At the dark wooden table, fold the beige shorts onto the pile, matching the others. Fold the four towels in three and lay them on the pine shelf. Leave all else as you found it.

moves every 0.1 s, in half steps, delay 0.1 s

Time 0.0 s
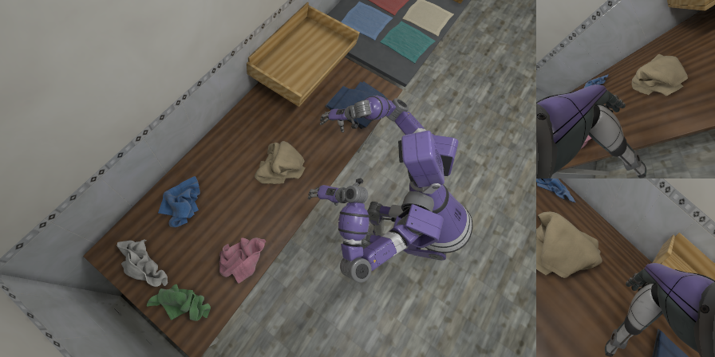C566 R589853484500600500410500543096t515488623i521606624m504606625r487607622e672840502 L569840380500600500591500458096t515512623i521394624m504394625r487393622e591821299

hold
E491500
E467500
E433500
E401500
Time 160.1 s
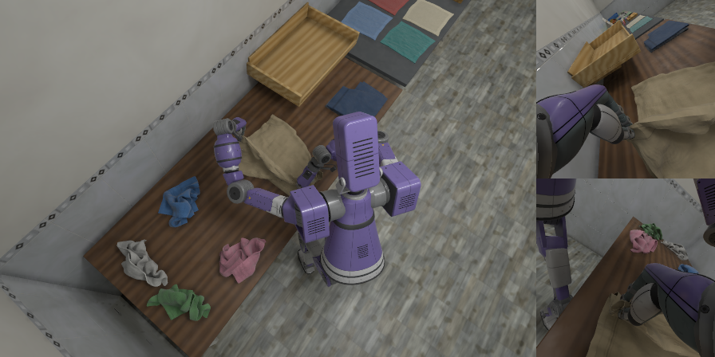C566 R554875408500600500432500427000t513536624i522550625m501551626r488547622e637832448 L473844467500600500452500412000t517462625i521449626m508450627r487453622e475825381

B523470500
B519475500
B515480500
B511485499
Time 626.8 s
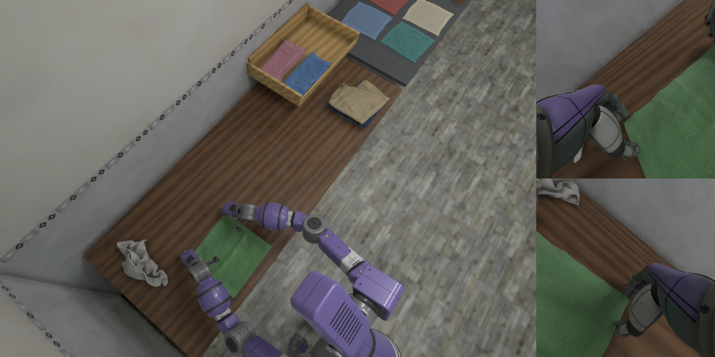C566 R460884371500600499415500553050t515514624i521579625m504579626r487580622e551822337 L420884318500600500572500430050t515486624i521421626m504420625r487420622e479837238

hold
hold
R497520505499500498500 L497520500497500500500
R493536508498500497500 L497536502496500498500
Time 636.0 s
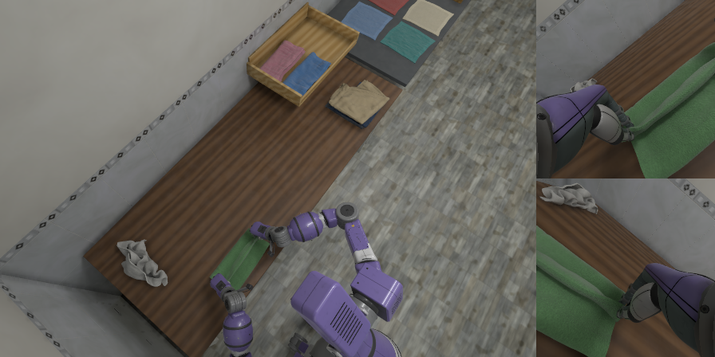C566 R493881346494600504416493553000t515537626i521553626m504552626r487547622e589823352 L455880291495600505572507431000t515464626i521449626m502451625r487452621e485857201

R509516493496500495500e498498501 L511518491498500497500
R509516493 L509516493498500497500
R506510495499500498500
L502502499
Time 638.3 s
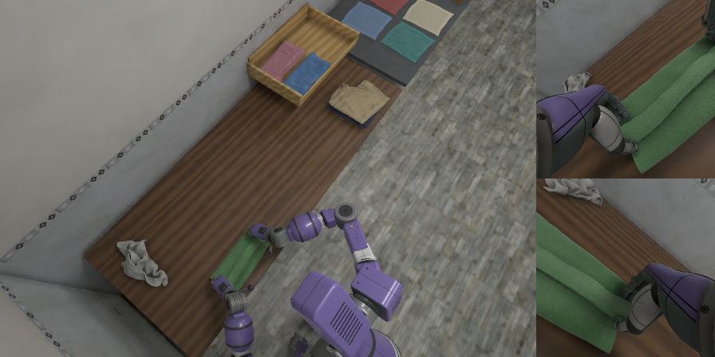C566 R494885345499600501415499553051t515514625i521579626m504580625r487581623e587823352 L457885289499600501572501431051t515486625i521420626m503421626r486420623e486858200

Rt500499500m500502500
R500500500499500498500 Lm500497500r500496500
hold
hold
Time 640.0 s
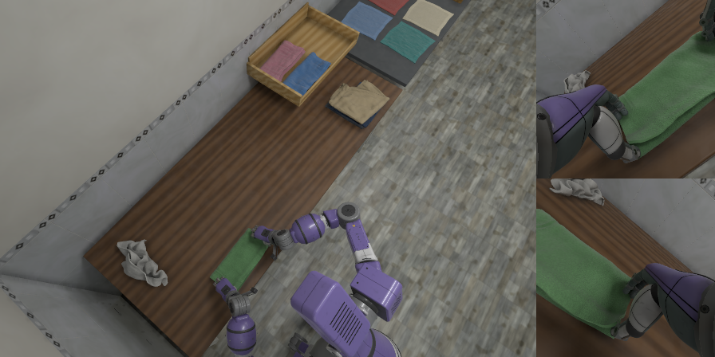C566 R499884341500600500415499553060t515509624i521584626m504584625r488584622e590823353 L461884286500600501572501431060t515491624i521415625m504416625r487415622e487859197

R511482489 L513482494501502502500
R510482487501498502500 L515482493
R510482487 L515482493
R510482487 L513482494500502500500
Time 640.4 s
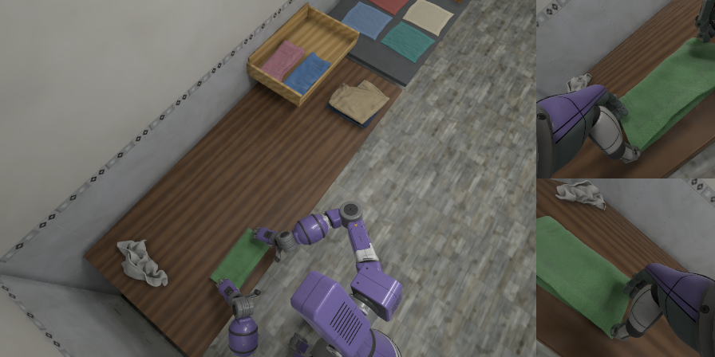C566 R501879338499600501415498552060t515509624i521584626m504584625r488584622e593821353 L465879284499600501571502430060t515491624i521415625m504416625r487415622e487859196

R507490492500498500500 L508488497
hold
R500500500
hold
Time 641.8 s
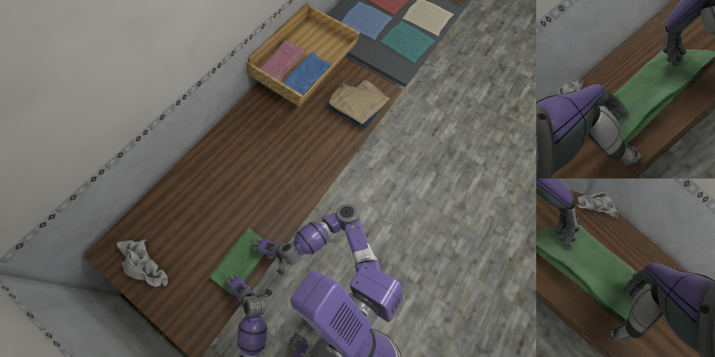C566 R501884326495600503412495547065t515507624i521587626m504587625r488588622e590825352 L475884288496600504567506426066t515494624i521413625m504413625r487412622e491862197

R500520500 L499522498
R500520500 L500520500
R503520498 L503518498
R513512490 L511510491
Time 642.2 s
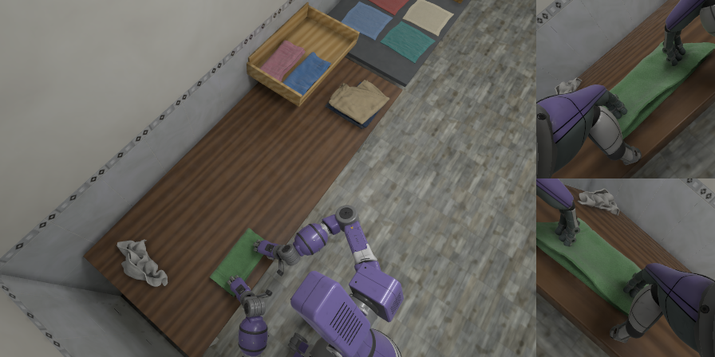C566 R502888326496600502412495547066t515507624i521587626m504587625r487588622e590828351 L476888288496600504567505426066t515494624i521413625m504413625r487412622e492863195

R522504483 L519504485
R528502481 L524502481
R530502479 L525502480
R527500479i500499500 L524500481i501501500
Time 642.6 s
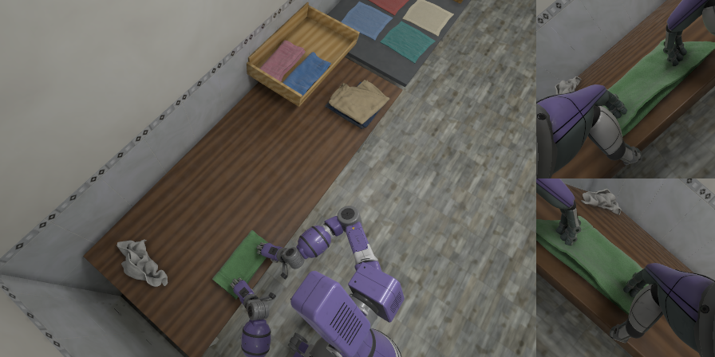C566 R506889322495600503412495547066t515507624i521588625m504588625r487588622e593829351 L480889285496600504567506426067t515494624i521412625m504412625r487412622e494864192

R527500479m501499501e511498501 L524502481
R527502479 L522502483
R525502480i499498500 L524502481i500501500
R527502479m500499500 L524500481
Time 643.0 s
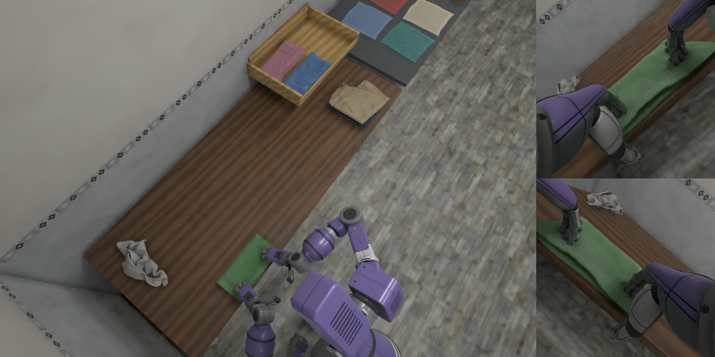C566 R512889318495600503412495547066t515506624i521588625m504588626r488588622e596829351 L485889281496600504567506426067t515494624i521412625m504412625r487412622e497864188

R527500479 L524500481m500501500
R527502479i500499500 L523502484e504500486
R524502481501500502500 L522502485501500502500
R517504486506500513500 L514506486510498510500
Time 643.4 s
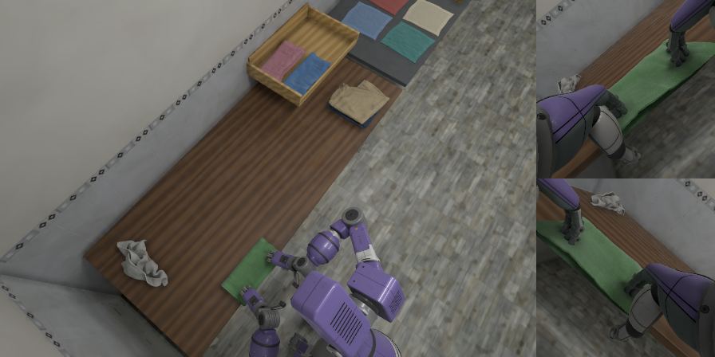C566 R518889313494600503412494547066t515506624i520587625m504588626r488588622e599831350 L490889276495600505567507426066t515494624i521413625m504412625r487412622e499865184

R512508493513500526500 L508508491522498518500
R509510495518500532500e530522486 L508508494527500525500
R506510495518500532500i501499500 L506508495527500525500m500502500
R505510496518500532500i501500500m499499500 L503510495527500525500
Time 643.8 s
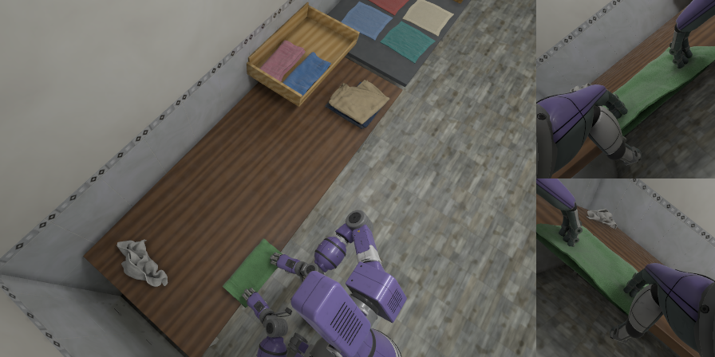C566 R520891312473595514416470545066t515506624i521587625m504587626r488588622e606836347 L492890275480595523564530430066t515494624i521413625m504413625r487412622e506864173

R506510495518500532500 L505512493527500525500m500501500
R506510495516500533500i500501500m500500499 L506510495528500526500m500499500e540498461
R505510496516500533500m500501500 L506510495527500525500
R502510499516500530500 L502512499526500523500
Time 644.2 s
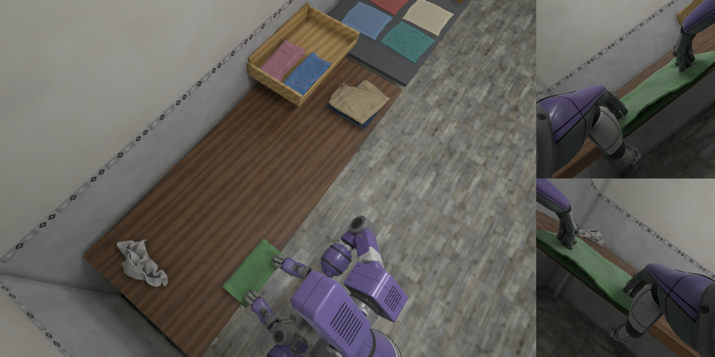C566 R520893311451583526427445540066t515506624i521587625m504587625r488588622e611843342 L492892275463583541556555439066t515494624i521413625m504413625r487412622e515864164

R498510501517500528500 L496510501523500523500
R498512504514500527500e496520485 L496510501522500521500
R497512502514500527500e492520486 L496512501523500520500
R495510504515500526500e490522485 L497512502523500520500
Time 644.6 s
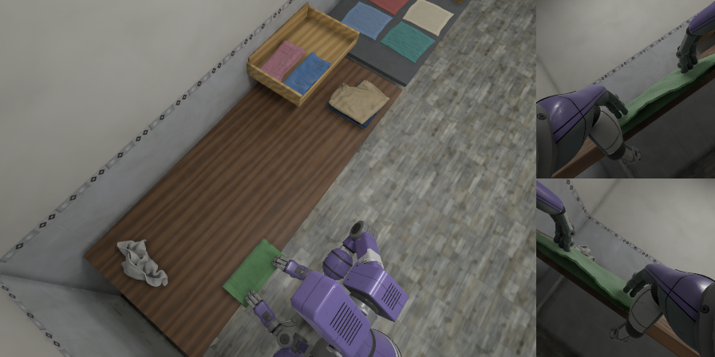C566 R519894312435568534440427532066t515506624i521587625m504588626r488588622e611848339 L491894276451568554546573450066t515494624i521413625m504413625r487412622e523865163

R495512504515500526500 L495512504522500521500
R494508505514500527500 L492506506522500521500
R492504506514500527500 L491502507523500520500
R491502507513500526500 L491500507523500520500
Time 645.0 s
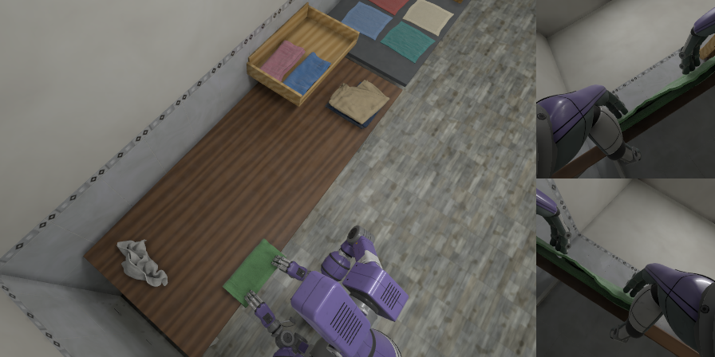C566 R518895313424551540455414524066t515506624i521587625m504588626r488588622e609852336 L490895277443552563535585461066t515494624i521413625m504413625r487412622e523867165

R491500507513500523500 L491500507520500520500
R494500505508500514500 L494500505511500511500
hold
hold
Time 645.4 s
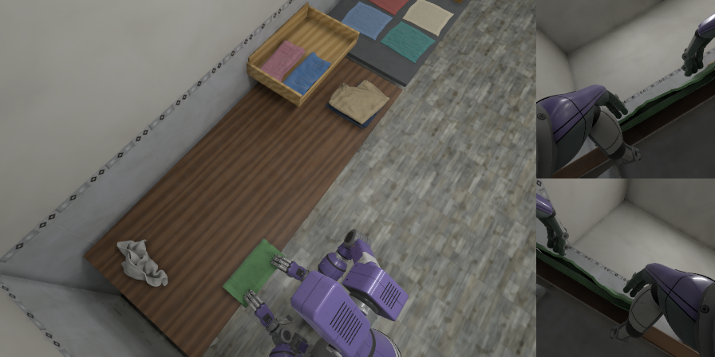C566 R516895314418537543467407517066t515506624i521587625m504588626r488588622e606856332 L488895278438537569525593472066t515494624i521413625m504413625r487412622e520869170

hold
Rt500505500i500495500m500495500r500496500 Lt500494500i500506500m500505500r500505500
L500498500
R498498501t500505500i500495500m500495500r500496500 Lt500494500i500505500m500505500r500505500
Rt500504500i500495500m500495500r500495500 Lt500495500i500505500m500505500r500505500
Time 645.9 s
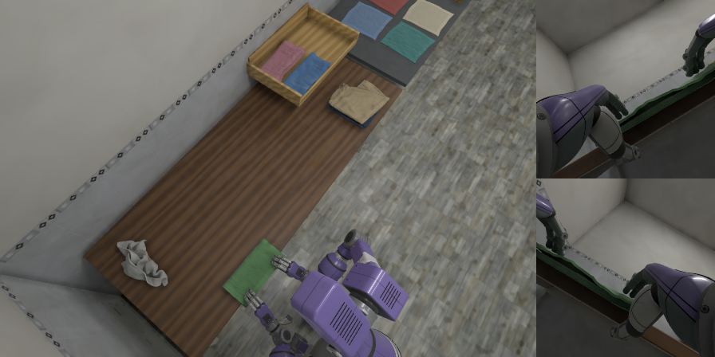C566 R516895314418537543467407518059t515510624i521584625m504584626r488585622e606856332 L488895278438537569525593472058t515490624i521418625m504416625r487416622e520869170

Rt500504500i500495500m500495500r500495500 Lt500495500i500505500m500505500r500505500
Rt500504500i500495500m500494500r500495500 Li500505500m500505500r500505500
Rt500504500i500495500m500494500r500495500 Lt500496500i500505500m500505500r500505500
Rt500504500i500495500m500494500r500495500 Lt500496500i500505500m500505500r500505500
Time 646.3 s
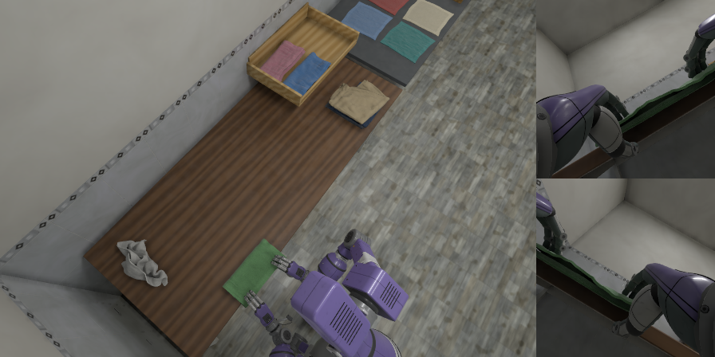C566 R516895315418537543467407518049t515514624i521578625m504578626r488580622e606856333 L488895278438537569525593472047t515485624i521423625m504422625r487422622e520869170

Rt500504500i500495500m500494500r500494500 Lt500496500i500505500m500505500r500505500
Rt500504500i500495500m500494500r500494500 Lt500496500i500505500m500505500r500506500
Rt500504500i500495500m500494500r500494500 Lt500496500i500505500m500505500r500505500
Rt500504500i500495500m500494500r500494500 Lt500496500i500505500m500505500r500506500
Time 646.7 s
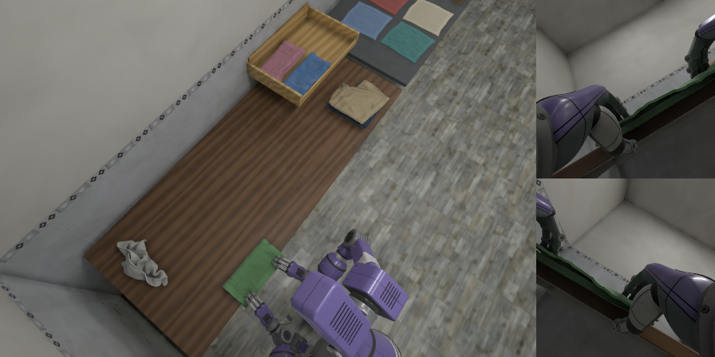C566 R516895315418537543467407518036t515519624i521571625m504570626r488572622e606855333 L488895278438537569525593472035t515480624i521430625m504429625r488429622e520869170

Rt500504500i500495500m500494499r500494500 Lt500496500i500505500m500505500r500506500
Rt500505500i500495500m500493499r500494500 Lt500496500i500505500m500505500r500506500
Rt500505500i500494500m500493499r500494499 Lt500496500i500505500m500506500r500506500
Rt500505500i500494500r500494499 Lt500496500i500506500m500506500r500506499
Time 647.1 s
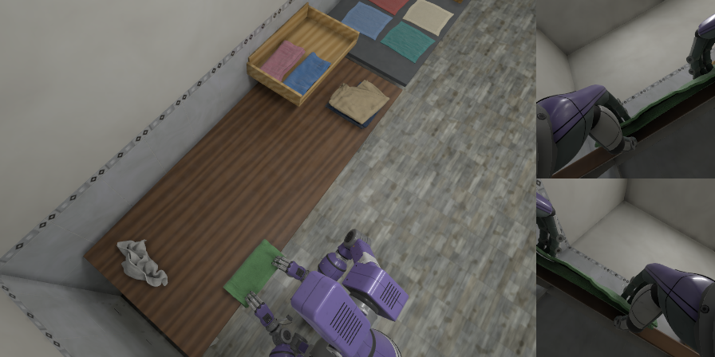C566 R516894315418537544467407518027t515524624i521566626m504566626r488566622e606855333 L488894278438537569525593472027t515476624i521434626m504433626r487434622e520869170

Rt500505500i500493500m500493499r500494500 Lt500496500i500506499m500506499r500507499
Rt499505500i500493499m500493499r500495500 Lt500496500i500507499m500507499r500507499
Rt499505500i500492499m500496499r500494500 Lt500495500i500507499m500507499r500506499
Rt500505500i500492499m501498499r500493499 Li500506500m500507499r500507499
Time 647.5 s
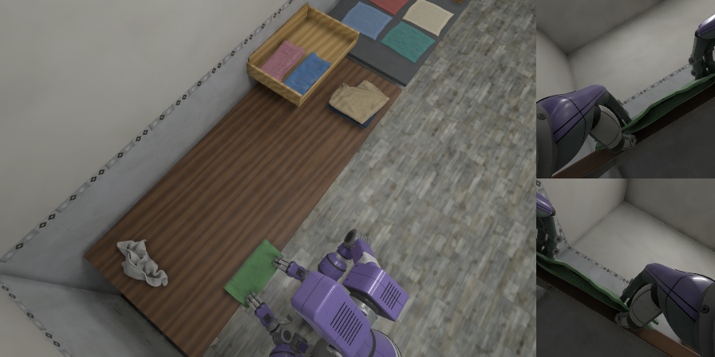C566 R516894314418537544467407517018t515529625i521561626m503562627r487561622e606855333 L488894278437537569525593472018t515472624i521439626m504438626r487439622e520869170

Rt500506500i499492499r500493499 Lt500495500i500506500m500502499r501507499
Rt500507500i499497499r500497499 Lt499494500i500507500r501505499
Rt500507499m500499499 Li500509499r501502499
R500506503t500509499 Lt500493499i499504498
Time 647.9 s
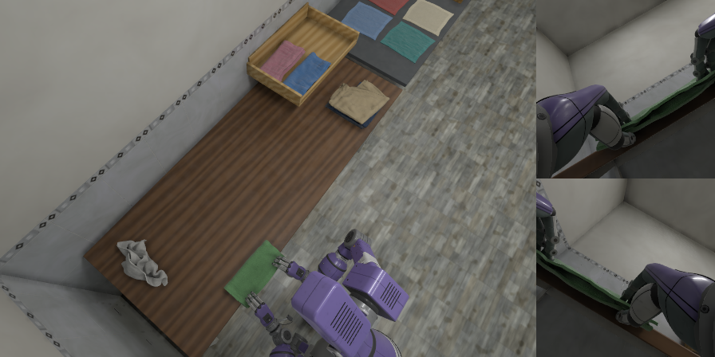C566 R516894314418537544467407517013t515533625i521560627m504562626r487558623e606855333 L488894278437537569524593473012t515468625i522443627m504439626r487441623e520869170

Rt500509499 L497506502t500491499i499504498
Rt500508498i500491498m500497499r501497499 Lt500491498i499510497m500503499r500504498
Rt502519493i499483495m500492498r501495498 Lt502479493i499517494m500507497r500505498
Rt503529486i499476491m500488496r501494498 Lt503468486i498524490m500511496r501506497
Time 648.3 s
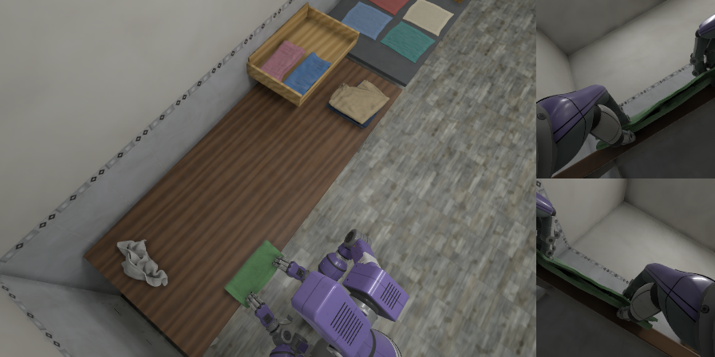C566 R516894314418537544467407517009t515538625i521561627m504563626r487559623e606855333 L488894278437537569524593473009t515467626i522445627m504440626r487441623e520869170

Rt503531484i498475490m501488495r501494497 Lt503466484i497525489m501511495
hold
R497506502 Lr500503499
Rt502528486i491479491m500489495r500497499 L494506502
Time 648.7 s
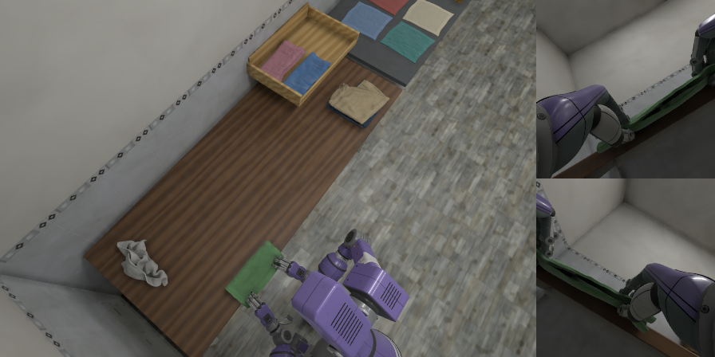C566 R516894314418536544468407517002t517542623i528558627m504561626r488556621e606855333 L488894278437536569524593473005t515464625i521446627m505443625r488443621e520869170

hold
R497506505t503527486i494478490
Ri502476490 L494504502
R497504510
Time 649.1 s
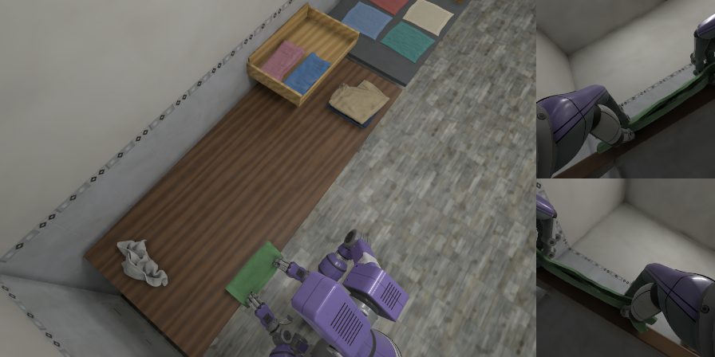C566 R516894314418537543468407517002t511543623i517560627m503561626r488555621e606855333 L488894278438537569524593473004t515464625i521446627m505443625r488443621e520868170

R497504510
R497504510 L492504503
hold
R497504510
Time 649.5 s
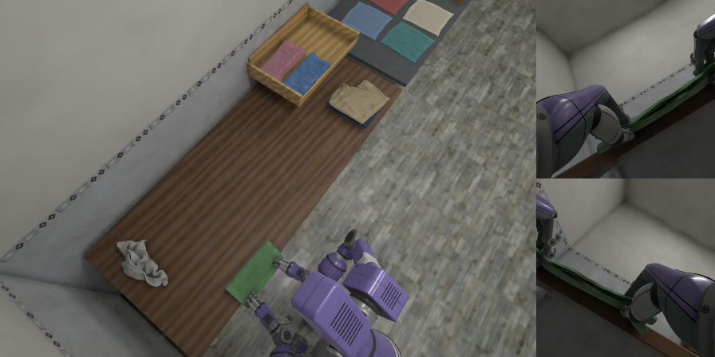C566 R516893314418537543467407517002t511543623i517559627m503561626r488555621e606855333 L488893278438537569524593472004t515464625i521446627m505443624r488444621e520868170

R496502511
L491504502
R497502510 L491502502
hold
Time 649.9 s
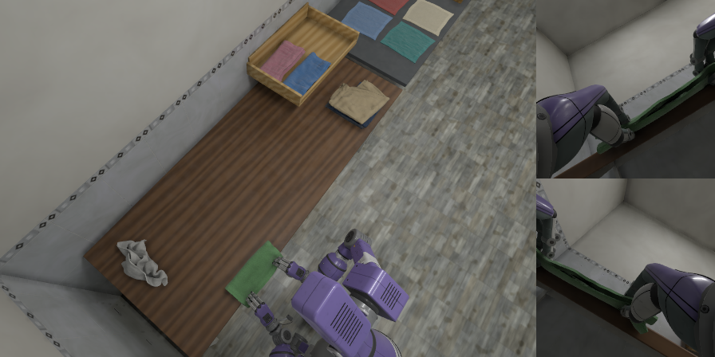C566 R516893314418537543467407517002t511543623i517559627m503561626r488554621e606855333 L488893279438537569524593472004t515464625i521446627m505443624r488444621e520868170

R497502510 L494502502
L494502502
R497500510
L493502501
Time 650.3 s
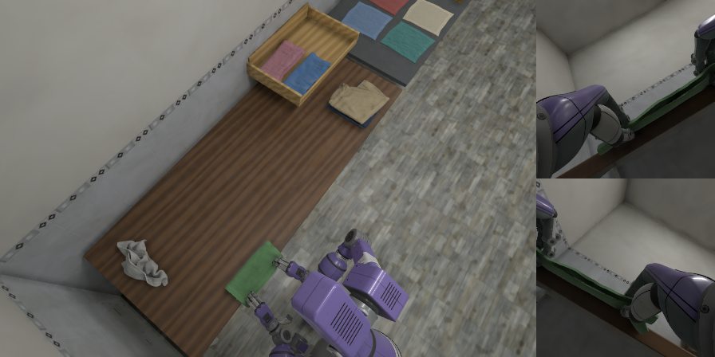C566 R516893314418537543467407518002t511543623i517559627m503561626r488554621e606855333 L488893279438537569525593472004t515464625i521446627m505444624r488444621e520868170

R496500508
L493502501
L494502502
L494502502500500500500
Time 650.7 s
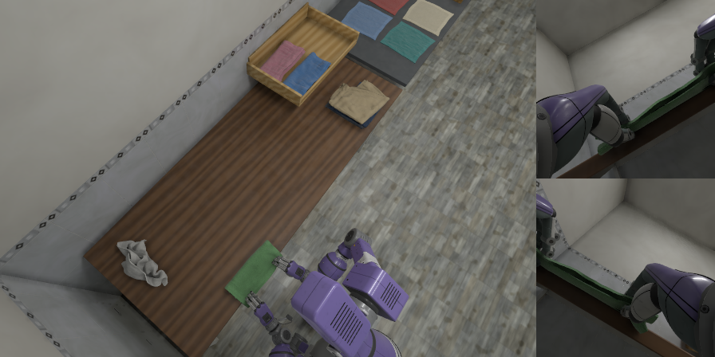C566 R515892315418537543467407518002t511543623i517559627m503561626r488554621e606855333 L488892279438537569525593472003t515463625i521446627m505444624r488444621e520868170

Lr500502499
hold
hold
R496490508498502497500 L493492501496498498500
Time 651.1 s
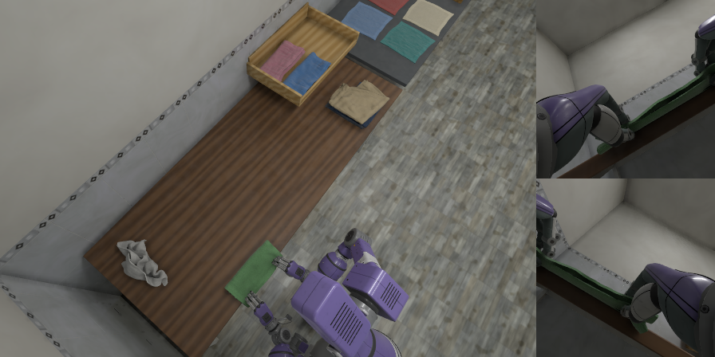C566 R515892315418537543467407518002t511543623i517559627m503561626r488554621e606855333 L487892279438537569525593473003t515463625i521446627m505444624r488445620e520868170

R493478511497502492500 L490480503493498495500
R493474511495500491500e503478520 L491474505492500493500
R496474508497500492500r500498499 L492472503492500493500
R496472508497500492500 L491472502493498495500
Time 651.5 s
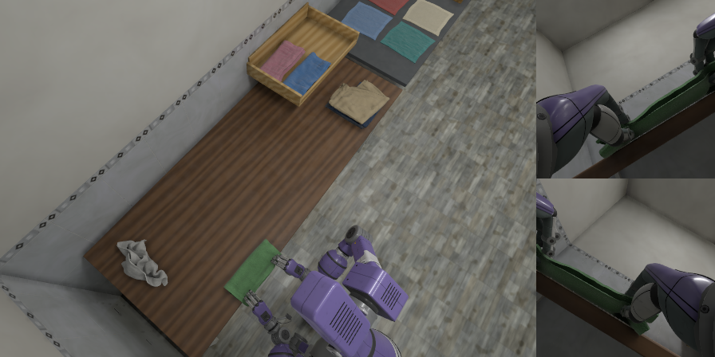C566 R514888316420543542463410520003t511542623i517559627m503561626r488554621e607852336 L486888280440542567528591468003t516463624i521446627m505444624r488446620e520868168

R493470508495500491500 L490472503493498495500
R487462513494500489500 L485464510491500492500
R482454519494502487500 L478454515490500490500
R480450520494502487500 L477448516488500491500
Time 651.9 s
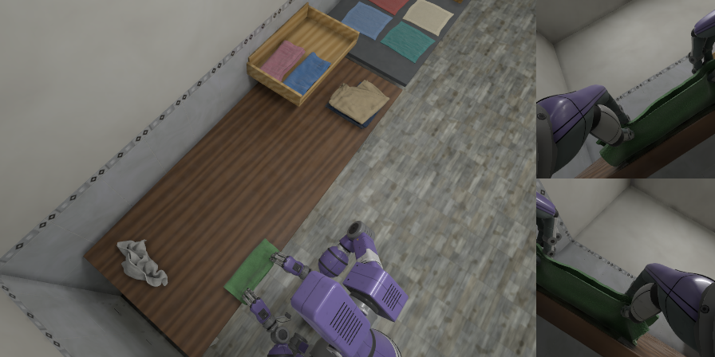C566 R511880318424551540455414524003t511542623i517559627m503561626r487554620e609846341 L483880282443551564535586462003t516463624i521446627m505444624r488446620e521867167

R479450519493500485500e497464525 L476446514487500490500
R480450520493500485500e494462525 L476448514489498489500
R479450522493500488500e496464521 L475448517488498491500
R479450522493500488500e495466519 L475450517488500491500
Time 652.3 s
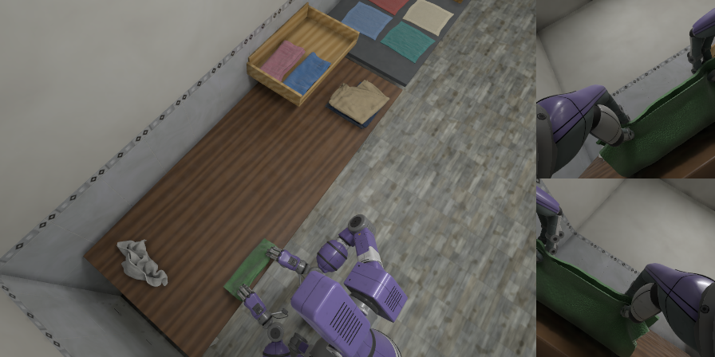C566 R507869322430561537446421529003t512542623i517559627m503561625r487554620e608838346 L479869286447561559541579455003t516463625i521446627m505445624r488446620e515867171

R478448520493500485500e490464520 L475450517487500490500t503468485
R478444520e489466519 L475446517489500493500
R476438521499500496500 L474438518
R475436523498500497500 L471434518497500500500
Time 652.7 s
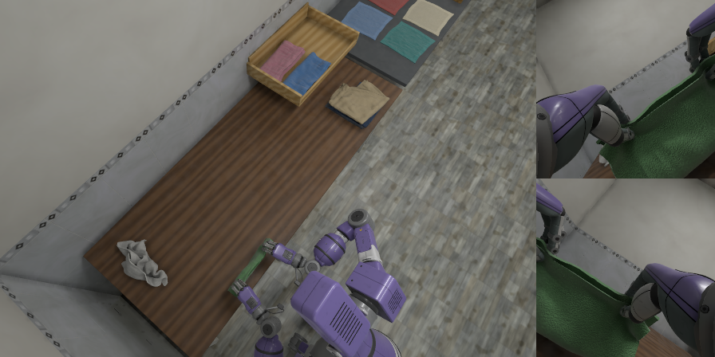C566 R501858325435567534440426531003t512542623i517559627m503560625r487553620e605831350 L474858290451567555545574450003t516463625i521446627m505445624r488446620e503865178

R474434525 L471434518498500497500
R474434525500502497500 L472436519
R474436525499502496500e481460515 L470436521497500500500e449476545
R473434524e481458515 L469434519497500500500e448470546
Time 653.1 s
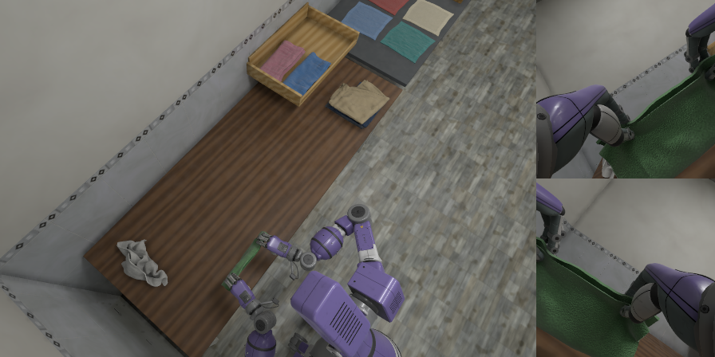C566 R496844330436569533439428533003t512542623i517559627m503560625r487553620e602824353 L468844294452569554546572449003t516463625i521446627m505445624r488446620e492861188

R473436524499500498500e484462512 L469434519496498498500e452470548
R474436525500500497500e485464510 L472434519
R474434525500500497500e482462509 L472434519497500500500
R475436523498500497500e481462508 L471436518496500498500
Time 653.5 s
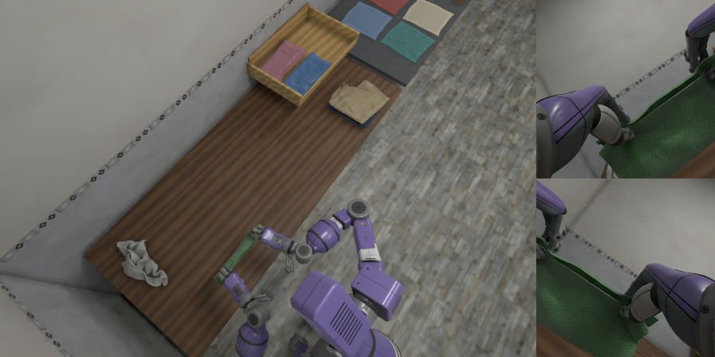C566 R490830335437571533437429533003t512542623i517559627m503560625r487553620e597816355 L462830299453571553547571447003t516463625i521446627m505445624r488446620e483855199

R475436523e481462505 L471436518
R480436520 L476436514
R485440517501502502500 L480440510501500502500
R487440516502502503500 L482440509502500503500
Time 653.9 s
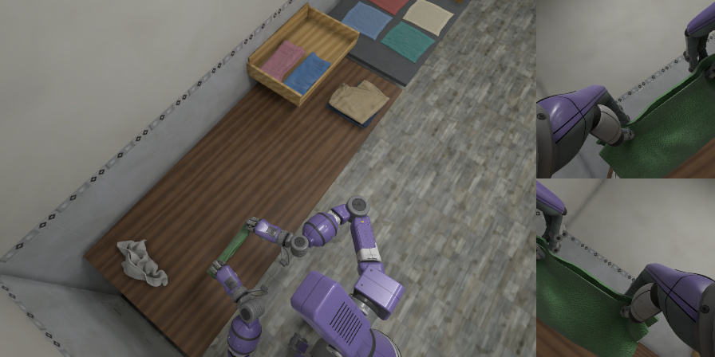C566 R485817339438571532437430534003t512542623i517559627m503560625r487553620e594809356 L457817303453571552548570447003t516463625i521446627m505445624r488446620e476847208

R487442516 L482444509502498503500
R487440516502502503500 L483440511
R488444514 L485444510502500503500
R493466511501500502500 L490464503
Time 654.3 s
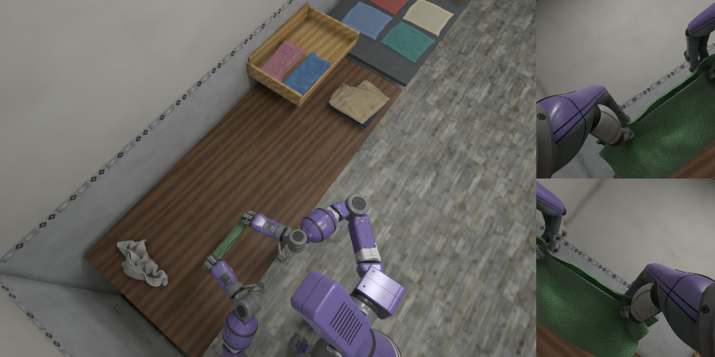C566 R482806341437570533438429533003t512542623i517559627m503560625r487553620e592805356 L454806305452570553547571448003t516463625i521446627m505445624r488446620e473842213

hold
R501496504
hold
hold
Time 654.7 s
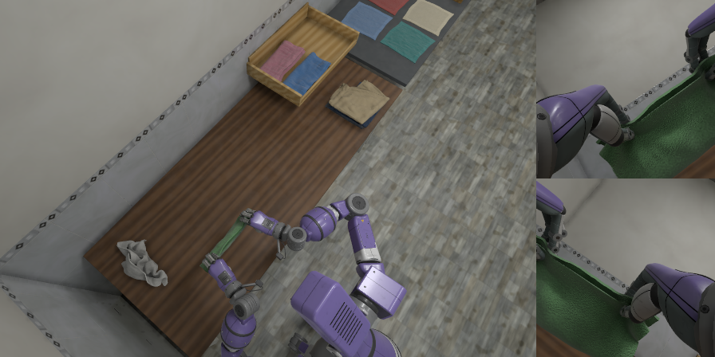C566 R481803341436570533438428533003t512542623i517559627m503560625r487553620e591804356 L454803305452569554546572448003t516463625i521446627m505445624r488446620e472840215

hold
hold
hold
hold
